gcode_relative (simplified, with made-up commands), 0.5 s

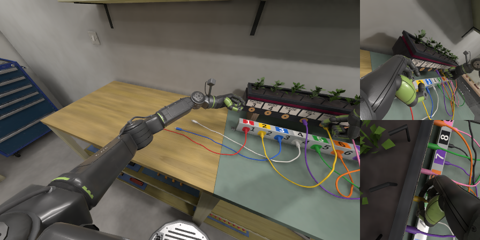R 600 -544 114, 51 38 -77, -26 -79 -56, 1, tips 13 37 105, 19 60 109, 6 45 63, -10 43 56, -22 42 51. L 595 -188 176, -37 -90 -22, -93 38 -1, 9, tips 18 -30 106, 18 -64 108, 6 -43 74, -10 -40 66, -21 -39 59. Base. Camera 104 13 506, 72 15 -68, 20 -98 0

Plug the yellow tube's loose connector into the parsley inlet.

T1 G91 G1 X-1.9 Y0.0 Z0.0 A0.0 B0.0 C0.0 S8.3
T1 M100 (thumb) 0.1 -3.9 0.6
T1 M100 (index) -0.3 5.2 -0.1
T2 G91 G1 X-0.3 Y0.3 Z0.4 A0.0 B0.0 C0.0 S9.5
M100 (base) 0.2 0.1 0.0
